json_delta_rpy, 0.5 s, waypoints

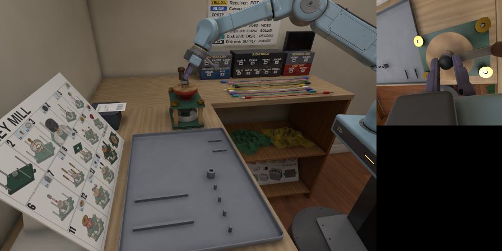R 792 -114 190, 44 27 -86, 24 -95 -18, 21. Camera 710 713 451, 8 -86 -50, -100 -9 0

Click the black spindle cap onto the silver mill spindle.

{"arm": {"position": {"x": -0.4, "y": 3.6, "z": -0.8}, "rotation": {"roll": -8.3, "pitch": -1.2, "yaw": 0.1}, "grip": 0.19}}
